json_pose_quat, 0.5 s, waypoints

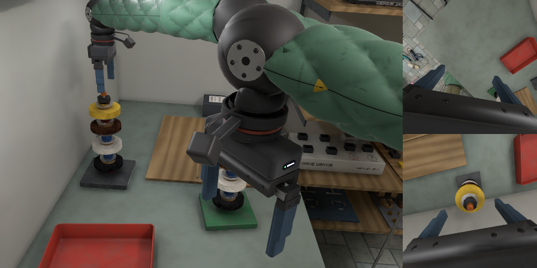R 654 -905 362, 0 0 -100, 63 78 0, 110. L 825 -125 474, 0 0 -100, 0 -100 0, 110. Base. Camera 1091 112 777, -56 -68 -48, -79 61 6
{"right": {"position": [0.654, -0.905, 0.362], "rotation": [0.000, 0.334, 0.943, 0.001], "gripper": 0.110}, "left": {"position": [0.825, -0.125, 0.474], "rotation": [0.002, -1.000, 0.000, 0.001], "gripper": 0.110}, "base": [0.000, 0.000, 0.000]}

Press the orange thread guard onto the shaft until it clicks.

{"right": {"position": [0.592, -0.817, 0.375], "rotation": [0.002, 0.333, 0.943, 0.000]}, "left": {"position": [0.825, -0.124, 0.475], "rotation": [0.001, -1.000, 0.000, 0.001]}, "base": [0.000, 0.000, -0.001]}
